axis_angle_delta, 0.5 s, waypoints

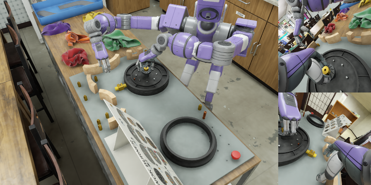R 481 -452 143, 0 0 -100, 71 71 0, 68, tips 15 5 124, 24 88 126, 6 88 125, -10 40 66. L 369 -255 104, -1 2 -100, -37 93 2, 34, tips 15 -22 124, 24 -71 125, 6 -71 125, -10 -40 64. Base. Camera 1281 175 967, -61 -32 -73, -43 90 -4

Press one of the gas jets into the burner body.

right position: 0.0 0.0 0.0; gripper: 6.8; thumb: 0.0 0.1 0.0; index: 0.0 0.0 0.0; middle: 0.0 0.0 0.0; ring: 0.0 0.0 -0.1
left position: 0.1 -0.2 0.1; rotation: -0.02 0.00 1.00 27.8; gripper: 0.9; thumb: 0.1 -1.5 -0.2; index: -0.1 0.7 -0.1; middle: 0.0 0.8 0.0; ring: 0.0 0.0 0.1
base: 0.0 0.0 0.0
